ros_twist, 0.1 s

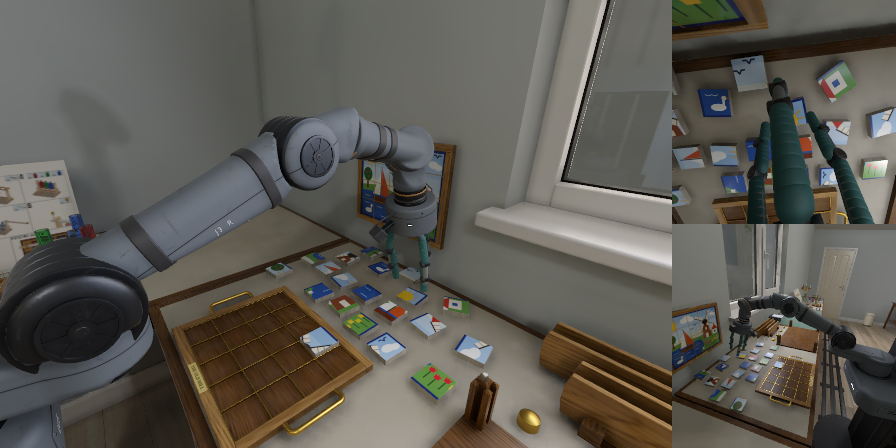R 781 -70 56, 24 1 -97, 50 -86 11, 70. Base. Camera 218 -410 431, 63 68 -37, 73 -68 -1

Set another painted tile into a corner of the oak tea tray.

twist: {linear: {x: -0.010, y: -0.033, z: -0.031}, angular: {x: -0.07, y: 0.03, z: -0.01}}
gripper: {position: 0.070}
cmd_vel: {linear: {x: 0.000, y: 0.000}, angular: {z: 0.00}}
